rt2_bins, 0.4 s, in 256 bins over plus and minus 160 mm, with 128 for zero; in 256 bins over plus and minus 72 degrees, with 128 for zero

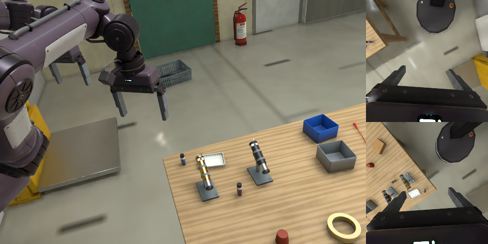R 286 -425 289, 0 0 -100, 0 100 0, 110. L 436 -81 289, 0 0 -100, 0 100 0, 110. Camera -242 -786 677, 74 36 -57, 34 -93 -15

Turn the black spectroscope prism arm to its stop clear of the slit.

0 132 115 119 124 124 138 26 128 128 128 128 128 128 0
